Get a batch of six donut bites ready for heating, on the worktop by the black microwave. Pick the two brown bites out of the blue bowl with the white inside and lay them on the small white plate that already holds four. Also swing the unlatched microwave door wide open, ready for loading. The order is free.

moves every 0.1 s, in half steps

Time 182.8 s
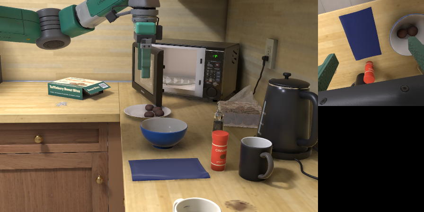C516 R490544481500600500486500599110e420520519

R500500500500500500460
R501504504500496500460
R505508507500488500460e496492506
R507516514500478500468e491486512
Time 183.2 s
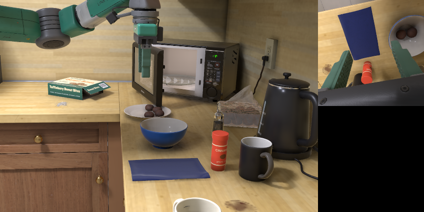C516 R490545482500600500481500598051e420520519

R509522520500470500500e488482515
R510528522500464500500e491486512
R513530523500462500500e490484512
R513530525500462500500e490482512
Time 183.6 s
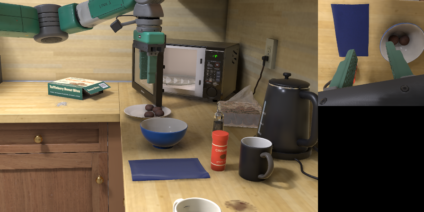C516 R493551487499600500458500591046e418516521

R513530525499462498500e491480512
R513528525499462498500e490478512
R513530525500460500500e494488506
R513528525500460500500e497498503
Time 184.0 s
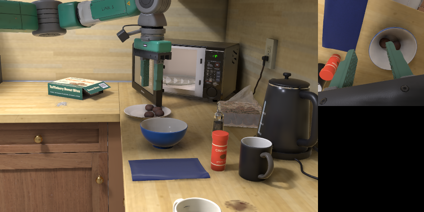C516 R495557492499600500435500576046e416513523

R513530523500462500500e498510501
R513530523500462500500
R513528523500462500500
R513530523499462498500
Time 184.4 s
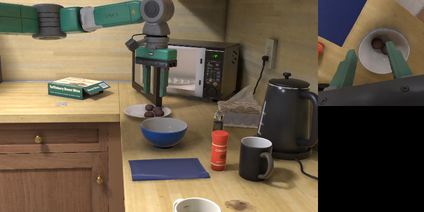C516 R498562496499600500417500556046e417515523

R513530523501464497500
R513530523502462499500
R512530521500462500500
R510532522500462500500
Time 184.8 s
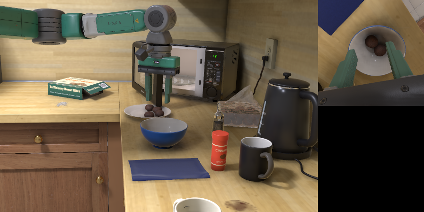C516 R500569501500600500406500533046e417519522

R510532522500462500500
R513538523500462500500e502514493
R514548527500462500500e504512492
R516558533502462499500
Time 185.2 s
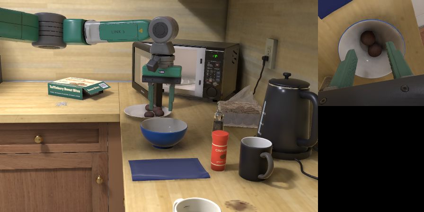C516 R503577506499600500400499507046e418522521

R517566530501464497500
R515560524501472497500
R509546520500480500500
R506526511500488500500
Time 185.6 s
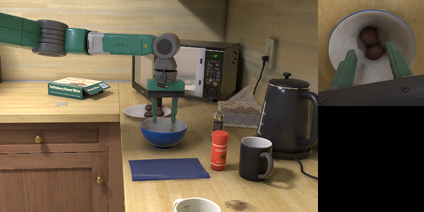C516 R505588511499600500401499489046e419527518

R504510505
hold
R500500500
hold
R500504500
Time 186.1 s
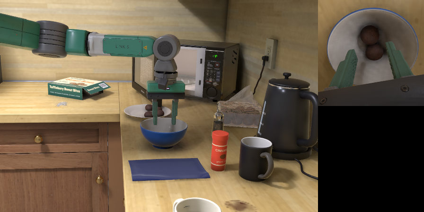C516 R505588511500600500401500488046e419527517

R500518500
R499534498500502500500
R499552498500504500500
R499558498
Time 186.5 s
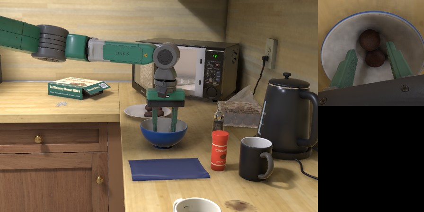C516 R505596511500600500401500489046e419530516

R500552500
R498536501500500500496e502508495
R500522500e499504498
R500514500
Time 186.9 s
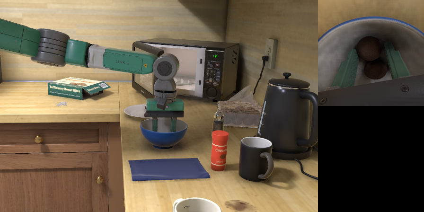C516 R505603511500600500401500490042e420533515

R500508500
hold
hold
R500502500500500500491
R500500500
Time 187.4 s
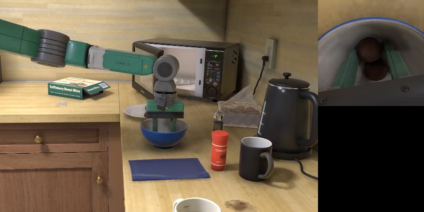C516 R505603511499600500401499489033e420534514

hold
R500496500
R500492500
R500480500
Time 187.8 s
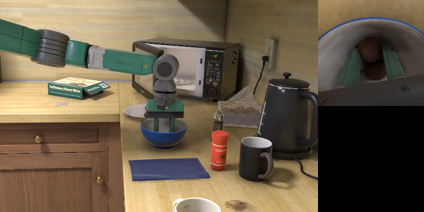C516 R505603511500600500401500490033e420534515

R500462500
R497438499
R491420499
R472426493e475468537
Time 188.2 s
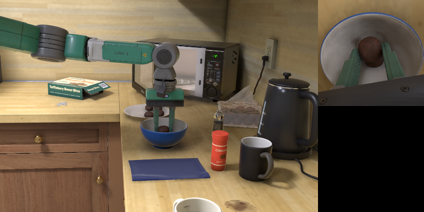C516 R505592510500600500401500489033e418530517

R455446486500500500500e462484541
R452472485e462498535
R464488489e470506523
R479498495
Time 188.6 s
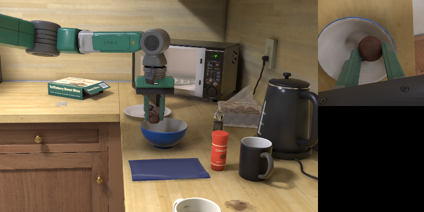C516 R497584508501600500401501490033e411528524

hold
R499502498
hold
hold
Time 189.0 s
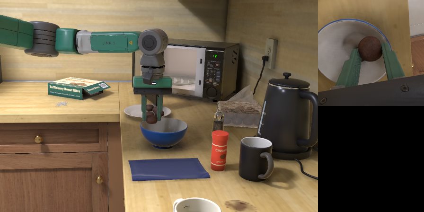C516 R496584508500600500401500489033e411528525

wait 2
B500506500
B500516500
B500528500
B501539500
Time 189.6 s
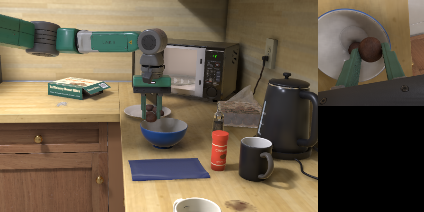C516 R495584513500600500401500489033e410528531

B501549499
B500558499
B500563499
B501567499
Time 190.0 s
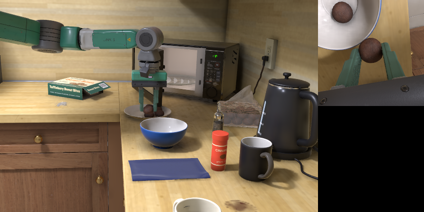C516 R492585536500600500401500490033e407528553

B501568499
B500569499
B500567500
B501562500
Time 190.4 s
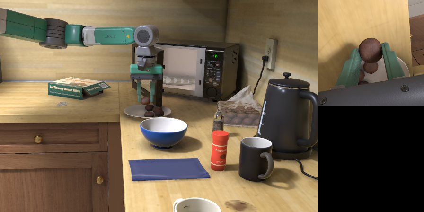C516 R488584564500600500401500490033e404528581

B501555500
B500547499
B500538499
B500526500
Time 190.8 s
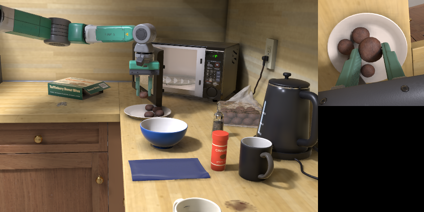C516 R486584584500600500400500490033e401528602

B500515500
hold
hold
hold
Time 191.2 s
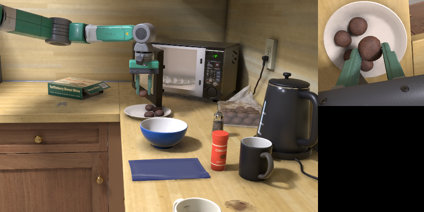C516 R486584588500600500400500490033e401528605

hold
hold
R495508504500506500500
R490518508500514500500
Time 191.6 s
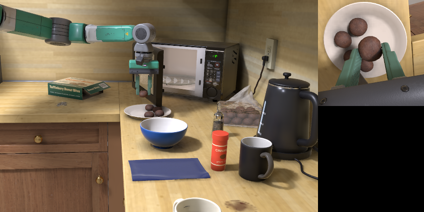C516 R485585588500600500400500491033e401529605

R481530513500524500500
R478540515500530500500
R476546515500532500500
R481548511500528500500
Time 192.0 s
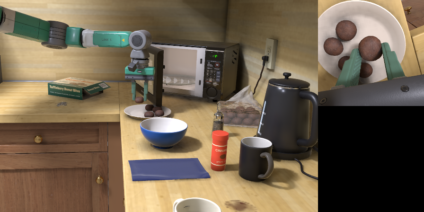C516 R481592591500600500400500510033e397532607

R489550510
R495552504500506500500e494520496
R500544500e500514494
R500534500e501510496
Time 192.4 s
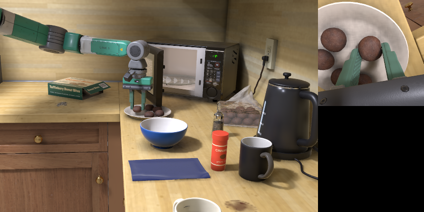C516 R480602592500600500402500517033e395536607

R500518500
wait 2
R500500500
hold
R500500500500500500513
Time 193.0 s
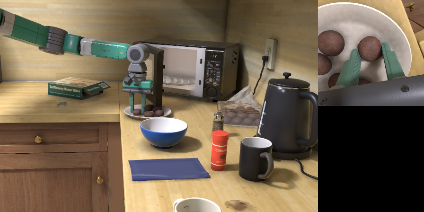C516 R480604592500600500401500517033e395537607

hold
hold
hold
R500488500
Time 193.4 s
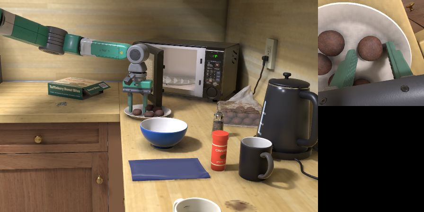C516 R480604592500600500401500517046e395537607

R502466499
R513456489500492500500
R528464473500480500500
R543480455500468500500
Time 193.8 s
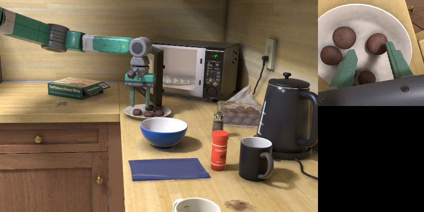C516 R483597588500600500400500509046e397535606

R551492447500462500500
R547508453500466500500
R535528466500476500500e534504464
R517540481500486500500
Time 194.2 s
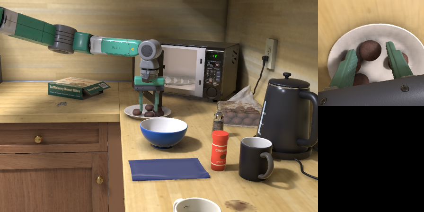C516 R492600580499600500401499488046e407535598

R505542492
R503532490
R503518480
R505504466
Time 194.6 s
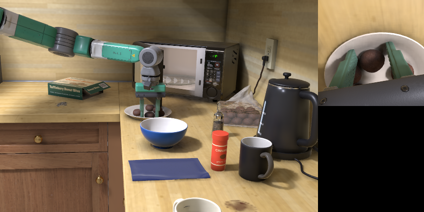C516 R492605577500600500401500487046e408537595

R506502457
R506502457
R505502460
R502502470
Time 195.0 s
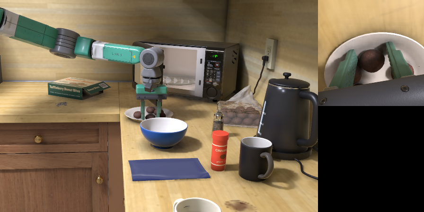C516 R493605570500600500401500487046e410538592

hold
hold
hold
R499484498e503484508
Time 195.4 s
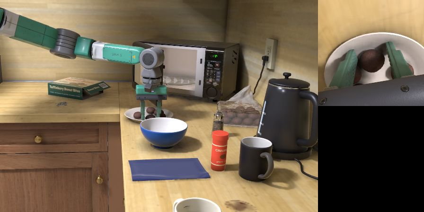C516 R494605569500600500401500487046e410538591

R501462496
R502432495
R503414486
R510418462
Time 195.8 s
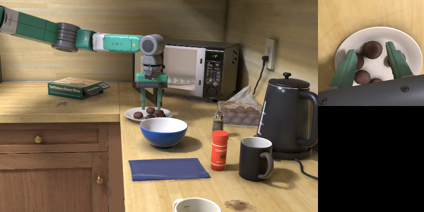C516 R494591567500600500401500487046e411533594

R514438433
R518464408e540478458
R521484399e543482448
R524494396
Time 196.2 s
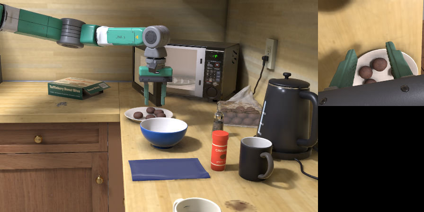C516 R498584549500600500401500487046e418528587

R522498396
R522496396
R523498398
R521502405e533490428
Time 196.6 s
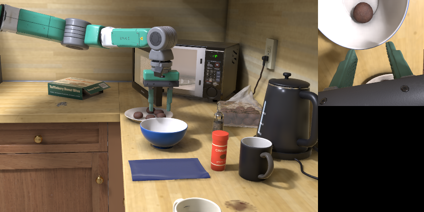C516 R502584529499600500401499487046e426527572

R519508417e525492435
R512518445e515500454
R505526473
R502520493
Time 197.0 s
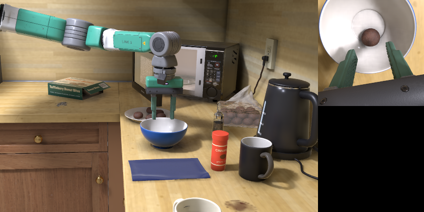C516 R504587519500600500401500487046e430527562

hold
hold
hold
R499518503
R499536503
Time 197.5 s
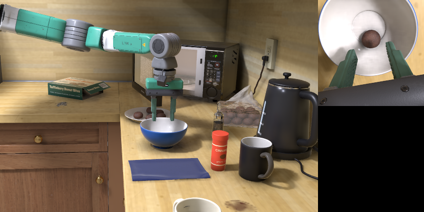C516 R504589519500600500401500487046e429528562

R499554503
R500560500
R500554500
R500540500500500500496
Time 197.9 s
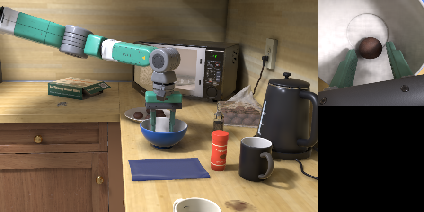C516 R504600519500600500401499487046e429533560

R500524500
R500516500
hold
R500504500
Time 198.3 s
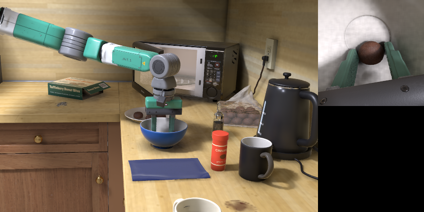C516 R504603519499600500401499487042e428535559

hold
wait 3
R500502500499500498491
R500500500
R500498500
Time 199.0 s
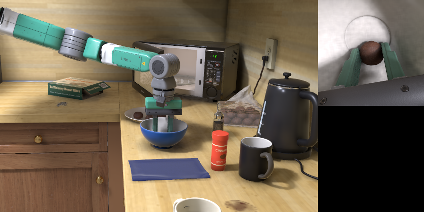C516 R504603519500600500401500487033e428535559

R500492500
R500474500e505482509
R499452503
R498422511
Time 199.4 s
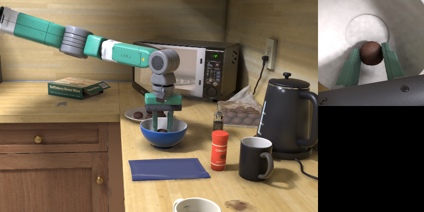C516 R504598519500600500401500487033e429532561

R491410529501502502500
R482426562501510502500
R473456591500518500500e471484585
R466484610500520500500e460494593
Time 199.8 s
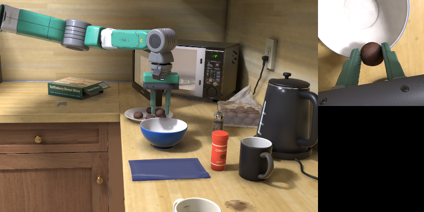C516 R501584529500600500400500493033e426528573

R464496613501520502500e453500587
R464502613501520502500e450506580
R463504616501520502500e448508574
R464504613501520502500e448504568
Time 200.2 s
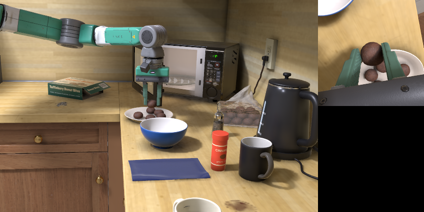C516 R494584552500600500400500507033e416528590

R464504613501520502500e447500564
R466502612500520500500e445498560
R467504614500518500500e447500553
R469514607500516500500e451502546
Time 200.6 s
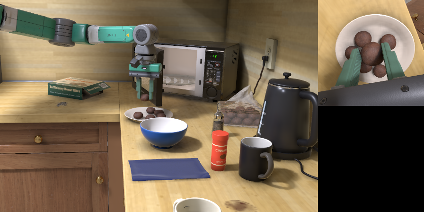C516 R487585575500600500402500520033e405529602

R470526594501512502500e455506535
R477530570501508502500
R485528546
R495518521
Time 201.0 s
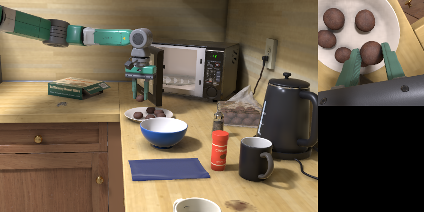C516 R483590589500600500404500526033e398530607

R498506507
hold
R500500500
hold
R500510500
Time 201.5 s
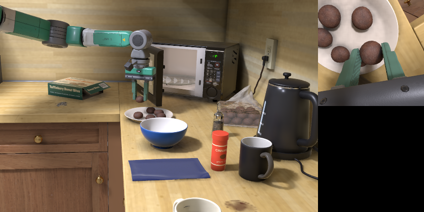C516 R482591590500600500404500526033e398531607

R497528499
R497546499
R497554499
R500548500
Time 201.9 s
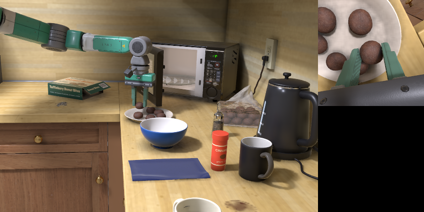C516 R482598590499600500404499526033e397535606

R500540500
R500526500
R500512500e498500501
hold
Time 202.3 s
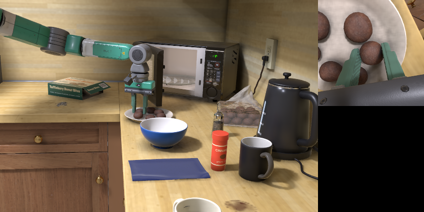C516 R482604590499600500404499526033e397537605

hold
hold
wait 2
R500500500500500500513
hold
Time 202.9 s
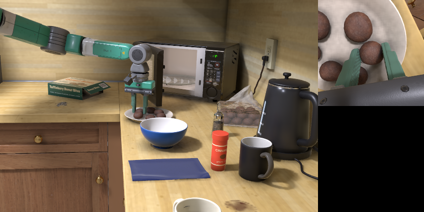C516 R482604590500600500404500526043e397537605

hold
hold
R500488500
R500468500
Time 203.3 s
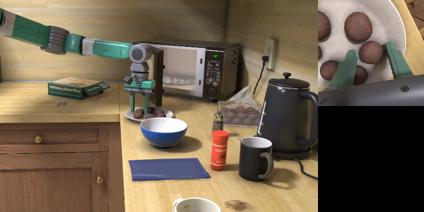C516 R482603590500600500404500526046e397537605

R508438499499498498500
R520412497501494497500e515456505
R540402492500484494500e529446498
R560402489501474491500
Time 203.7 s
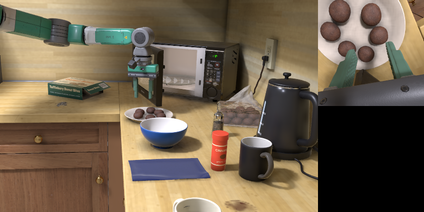C516 R487586589503600500402503519046e400529606

R572410489502468487460
R580414492503464486460
R579420505503464486460
R580420522503464484500
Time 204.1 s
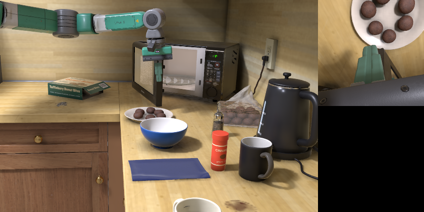C516 R503569589511599504401511495000e410520600

R575426543503464484500
R571432559503464484500e541446460
R559440574503466486500e537444461
R542450585502470487500
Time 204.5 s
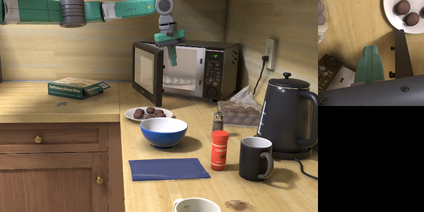C516 R516556601519598509406521472000e418510591

R513466589503480490500
R486480590502490495500
R473494578
R473500561
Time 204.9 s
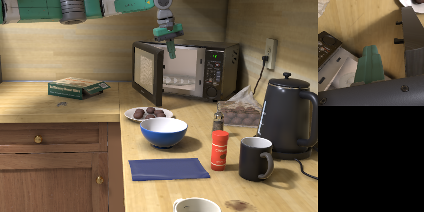C516 R513552617521597510409524466000e417506592

R483502536
R492500518
hold
hold
